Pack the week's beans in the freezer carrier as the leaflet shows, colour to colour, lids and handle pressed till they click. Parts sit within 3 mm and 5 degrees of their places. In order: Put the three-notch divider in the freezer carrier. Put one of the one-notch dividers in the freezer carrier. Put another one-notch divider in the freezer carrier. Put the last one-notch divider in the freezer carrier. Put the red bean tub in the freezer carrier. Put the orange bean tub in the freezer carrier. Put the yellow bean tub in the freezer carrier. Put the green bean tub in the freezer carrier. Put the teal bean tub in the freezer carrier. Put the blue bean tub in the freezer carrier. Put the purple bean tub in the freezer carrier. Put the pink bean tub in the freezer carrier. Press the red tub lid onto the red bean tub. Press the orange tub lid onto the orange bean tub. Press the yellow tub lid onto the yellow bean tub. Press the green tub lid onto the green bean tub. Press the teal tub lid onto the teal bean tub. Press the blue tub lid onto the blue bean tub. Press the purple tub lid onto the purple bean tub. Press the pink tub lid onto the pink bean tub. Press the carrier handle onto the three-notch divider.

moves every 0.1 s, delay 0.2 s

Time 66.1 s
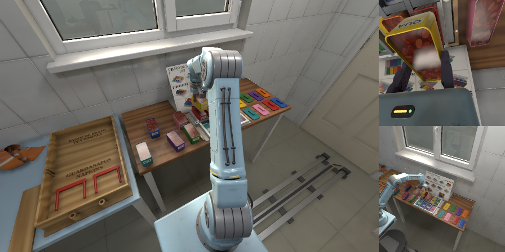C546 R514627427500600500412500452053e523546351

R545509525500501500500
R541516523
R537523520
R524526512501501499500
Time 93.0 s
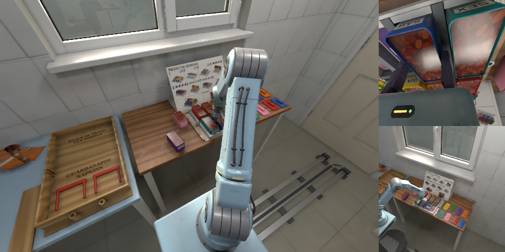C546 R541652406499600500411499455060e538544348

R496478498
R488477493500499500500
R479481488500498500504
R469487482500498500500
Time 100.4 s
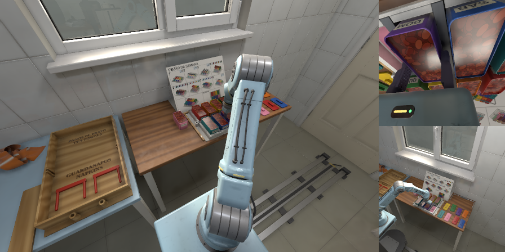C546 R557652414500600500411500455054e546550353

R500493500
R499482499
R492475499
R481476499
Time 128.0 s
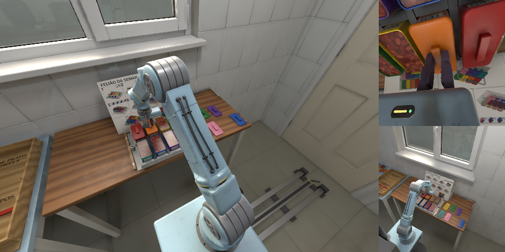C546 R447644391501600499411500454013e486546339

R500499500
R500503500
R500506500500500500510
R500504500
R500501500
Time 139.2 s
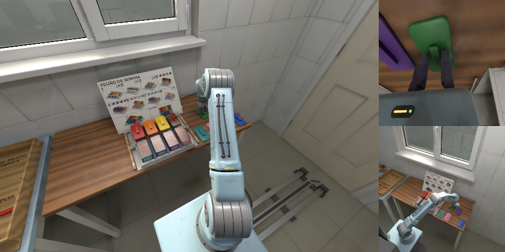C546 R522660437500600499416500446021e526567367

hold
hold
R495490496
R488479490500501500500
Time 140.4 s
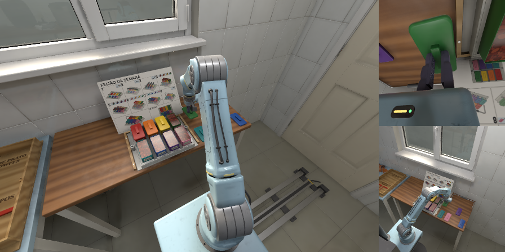C546 R500644421500600501413500451013e515551355

R463491478500502500500
R468495480
R477501486500501500500
R485505491500501500500
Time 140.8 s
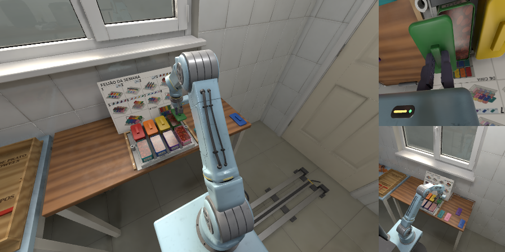C546 R483639411500600500412500453013e507545347

R493505496
R498502499
hold
hold
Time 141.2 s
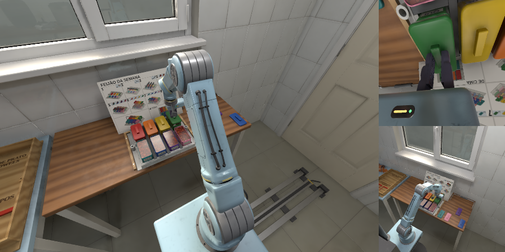C546 R478641407500600500411500454013e502544345

R500506500499501500500
R500512499
R500514499499501501500
R500511500
R501511501e502505506
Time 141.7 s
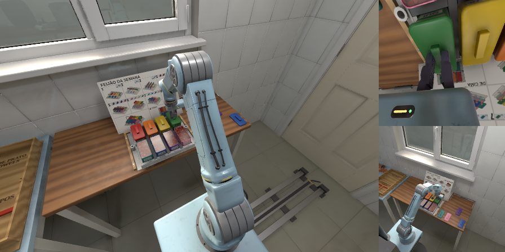C546 R478644407500600499411500455013e502546346

R501514500e501506507
R501514500e500506506
R501513500
R501508501
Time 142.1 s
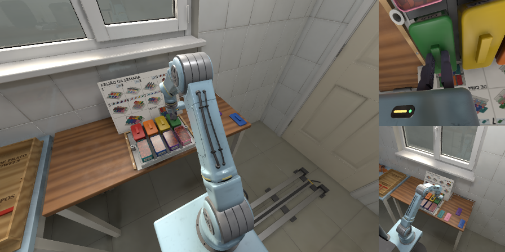C546 R477646408499600500411499455013e503547348

R501502501
R501498500
R501494500
R501494500
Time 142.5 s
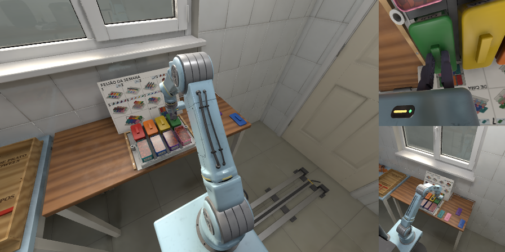C546 R478645407499600500411499455013e503546347

hold
R500498500
hold
R500499500
R500503500
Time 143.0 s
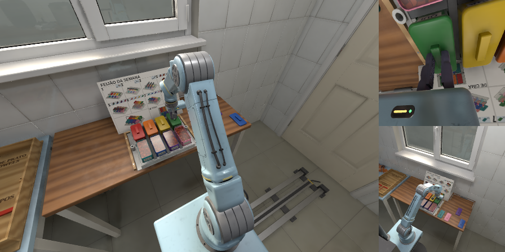C546 R478644407499600499411499455013e503546347

R500506500500500499510
R500504500500500499509
hold
R500501500
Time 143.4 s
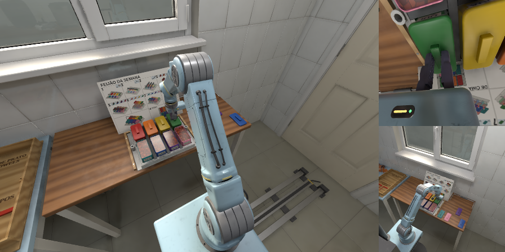C546 R478646407500600499411499455017e503546347

R500499500
R504489498
R509479495500500500504
R521480491
R532490488500499500500
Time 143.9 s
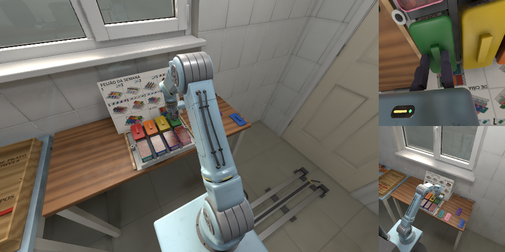C546 R478644407500600499411500455022e503545346

R541500486
R546506484501499500500
R547510482501498500500
R546513481
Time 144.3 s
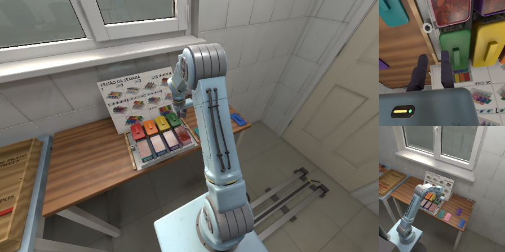C546 R491639402500600499411500455026e511539341

R543515481
R539517483500499500500
R530518487
R519518491
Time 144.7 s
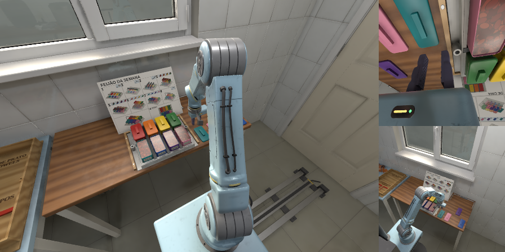C546 R510644394500600500412500453026e520535338

R508511495
hold
R500500500
hold
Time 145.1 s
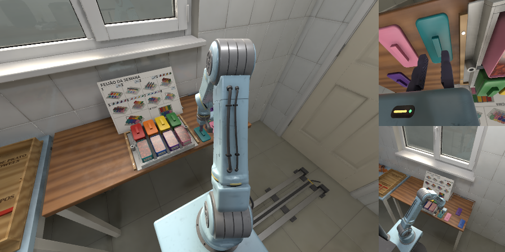C546 R520651389500600500412500452026e525536340

hold
hold
R498510503500501500500
R497520505500502500500
R498522504500502500500
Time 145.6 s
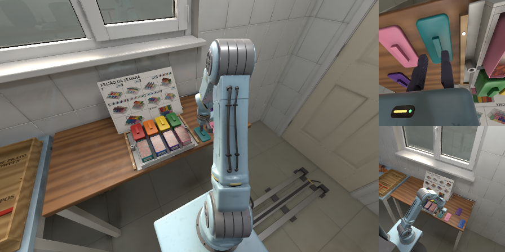C546 R520651390500600500412500453026e525536340

R500517502500501500495
R501511501
R502505501500500500478
R502501501
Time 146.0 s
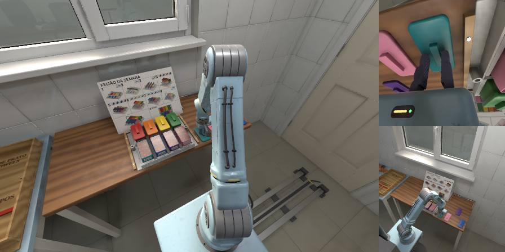C546 R519660391500600500411500454021e524541346

hold
R501501500
hold
hold
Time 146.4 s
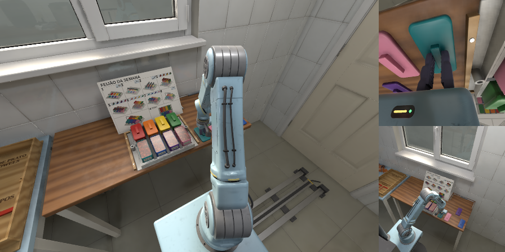C546 R520660392500600500411500454013e524542347

hold
R497484499
R493468497
R483459492
R471462488
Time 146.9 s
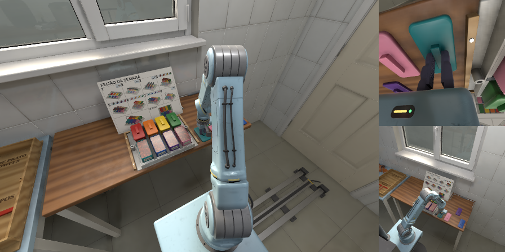C546 R519658391500600500411500454013e524540345

R461470483
R456480479
R452487478
R451491477
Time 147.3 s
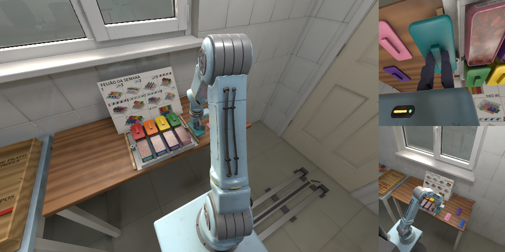C546 R508642386500600500411500455013e519532333

R451494477
R452496476
R451497476
R451498475
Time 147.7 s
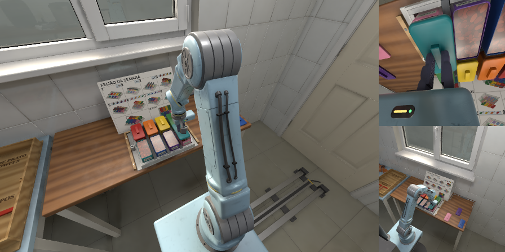C546 R487638377500600500411500455013e510529325

R451499475
R452500475
R455502476
R459505478
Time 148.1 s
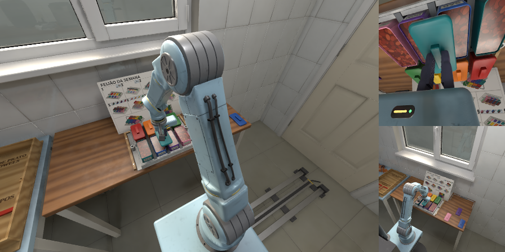C546 R466637366500600500411500455013e501529320

R468509483500500500500
R479511488
R491507494
R497502499
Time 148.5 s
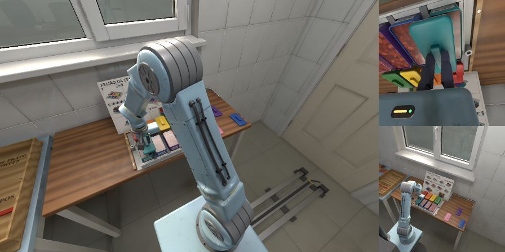C546 R448639357500600500411500455013e491531318

hold
hold
hold
hold
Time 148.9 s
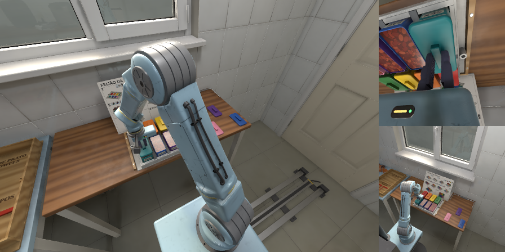C546 R445641355500600500411500455013e489532318

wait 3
R500505501
R499510501501501500500
R499512500
R500511499
R501511500
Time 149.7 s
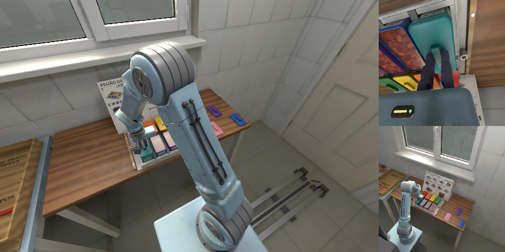C546 R445643356500600501411500455013e488533319

R501512501
R501512501
R502511501
R502506501
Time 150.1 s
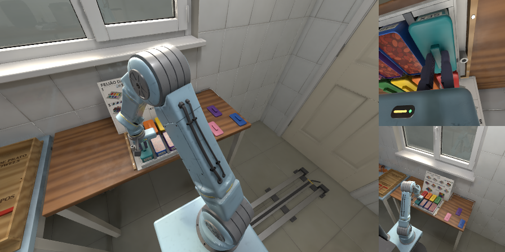C546 R445646356499600501411500455013e486534321

R502501501
R502496501
R501492501
R500492500
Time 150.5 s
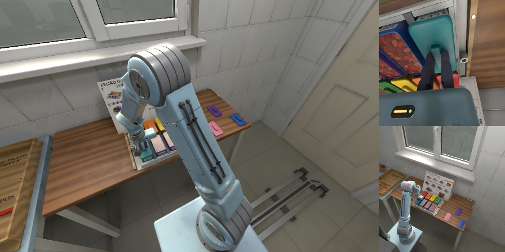C546 R445645356499600501411500455013e487534320

hold
hold
hold
R500503500
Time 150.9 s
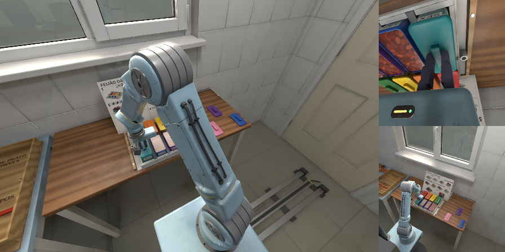C546 R445643356500600501411500455013e488533319

R500506500500500500510
R500505500
hold
hold
R502498500
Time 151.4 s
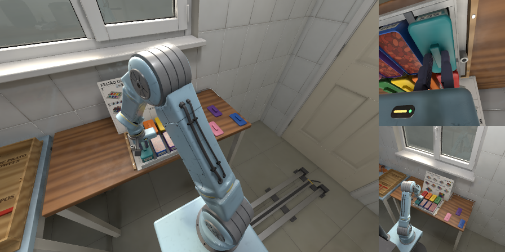C546 R445645356500600501411500455022e487534320

R507489503
R514479507500500500503
R528478515
R540485520
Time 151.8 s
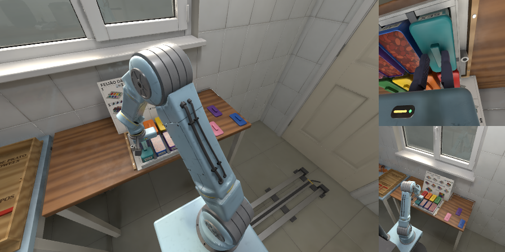C546 R446643356500600501411500455023e488533319

R547492524
R548496524
R550499525
R550501524
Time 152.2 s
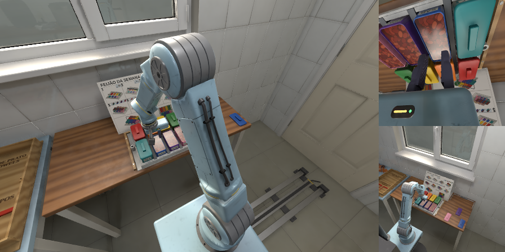C546 R462636364499600501411500455026e499529319

R550503525
R549504525500499500500
R549504525
R549504524
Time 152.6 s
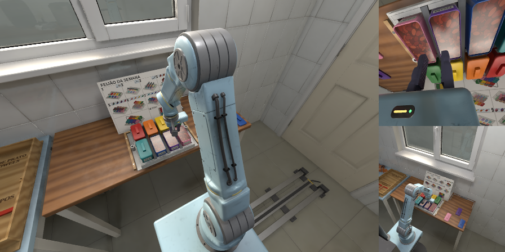C546 R483637374500600501411500455026e509528323

R548503523
R548503524
R550504525
R550505525
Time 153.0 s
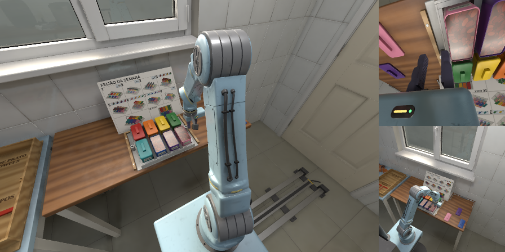C546 R505638385499600500411500454026e518529329

R550505524
R549504524
R550504524
R550505524
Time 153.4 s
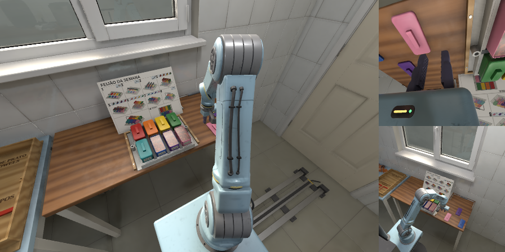C546 R526640395500600500411500454026e528533336

R548505523
R548505524
R550507524
R549509524500499500500
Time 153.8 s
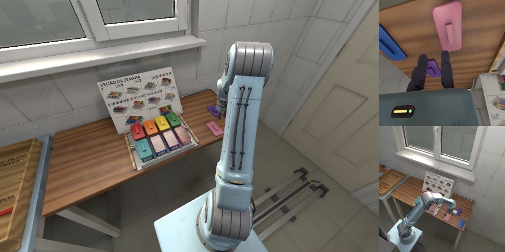C546 R548642405500600500411500454026e538539343

R546510523
R543512521
R533514515
R522515510
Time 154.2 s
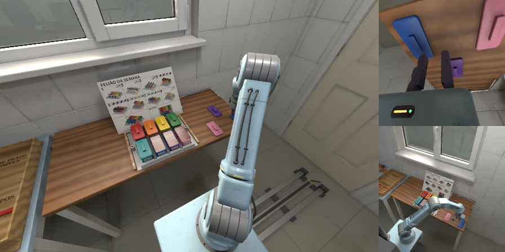C546 R569645416500600500412500453026e550549351

R510510505
hold
hold
hold
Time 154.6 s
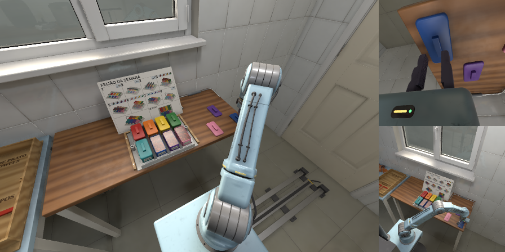C546 R580651420500600500412500453026e556557356

R498510502500501500500
R496520504
R497522504
R500517502500500500495
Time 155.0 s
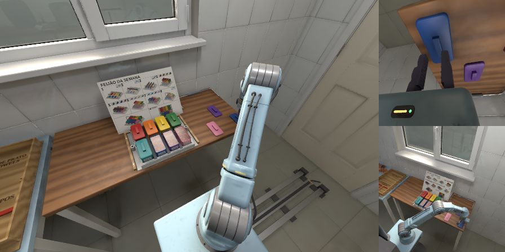C546 R580652421500600500411500454026e556558357

R501510501
R502505501500500500475
R502502501
hold
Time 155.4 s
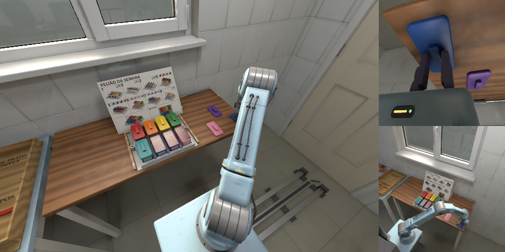C546 R579660422500600500411500454021e557562359

hold
hold
R493492496
R483483492
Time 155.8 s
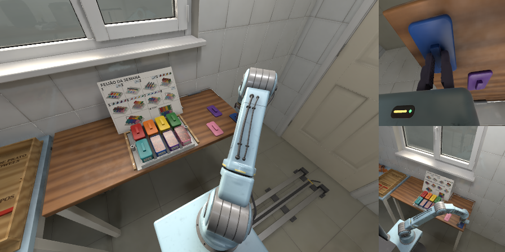C546 R580660422500600500411500454013e557563360

R470479486
R461482481
R455485478
R453487477
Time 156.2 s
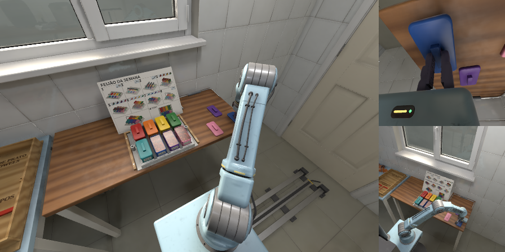C546 R572655419500600500411500454013e553556356

R454490477
R453491476
R453492477
R453492478
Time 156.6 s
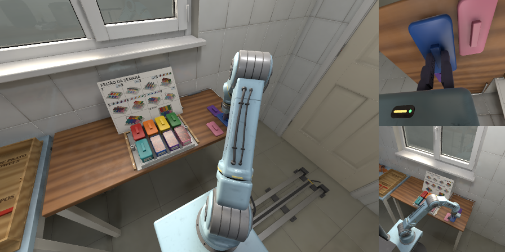C546 R552649409500600500411500454013e541545349

R453492477
R453492477
R453492476
R454492477
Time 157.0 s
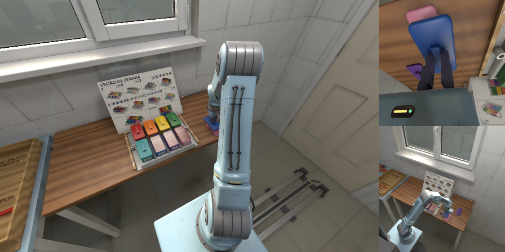C546 R532646399500600500411500454013e530537342

R453492476
R453492477
R453493476500500499500
R453493476
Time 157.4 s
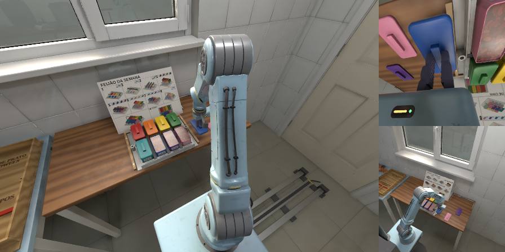C546 R511642389500600500411500454013e520532334

R453493477
R454493477
R453494476
R452495475
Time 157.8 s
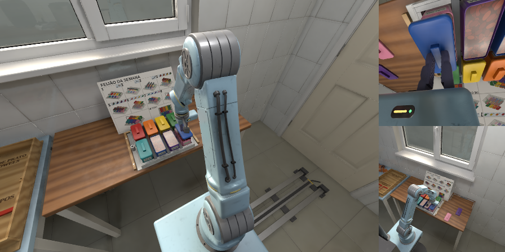C546 R491639379500600501411501455013e510529326

R455499477
R460503479
R470508485
R480510490
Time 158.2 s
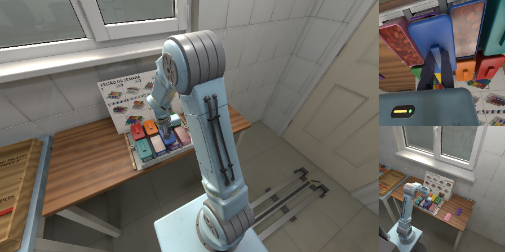C546 R470637369500600501411501454013e501529321

R491508496
hold
R500500500
hold
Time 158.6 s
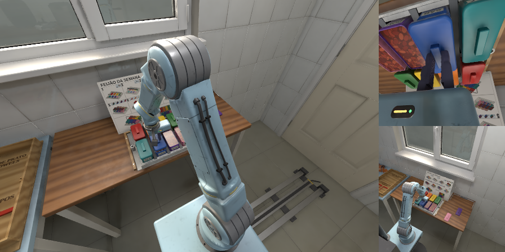C546 R461641364500600500411501454013e496531321

R500501500
R499506500501500501500
R499511500502501501500
R499513500
R500512500
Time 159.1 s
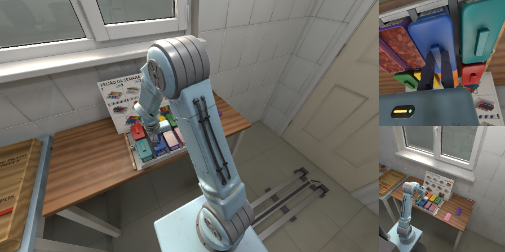C546 R461642364500600501411500454013e495531321

R500511500
R500513501
R500514501
R500513501
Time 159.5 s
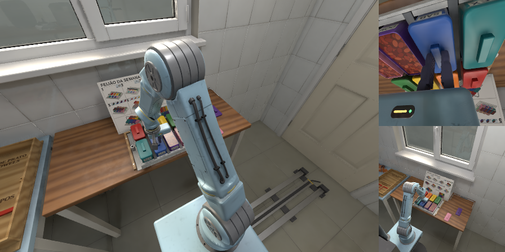C546 R460646364499600502411500455013e493532323

R500508501
R500502501
R500497501
R500493501
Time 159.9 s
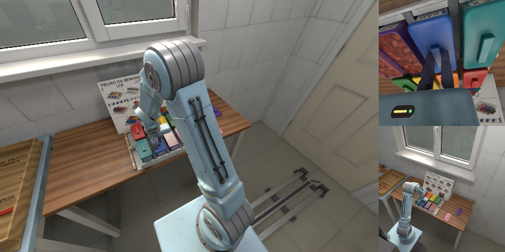C546 R460646364499600503411501455013e493532323

R500493500
hold
hold
hold
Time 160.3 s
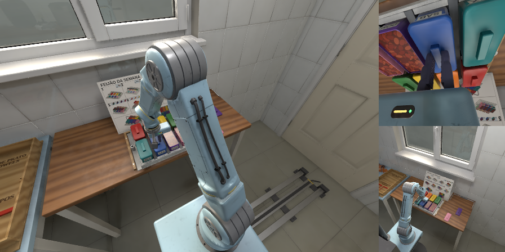C546 R460644364499600502411500455013e494531322

R500503500
R500506500500500500510
R500505500
hold
hold
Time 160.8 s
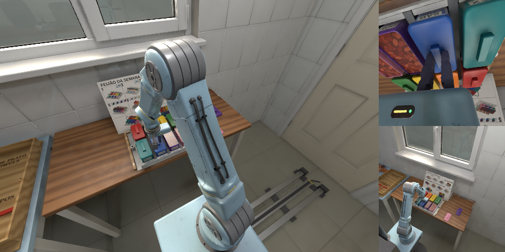C546 R460646364499600502411500455013e494532322

R501498500
R503488503
R508478507
R518477517
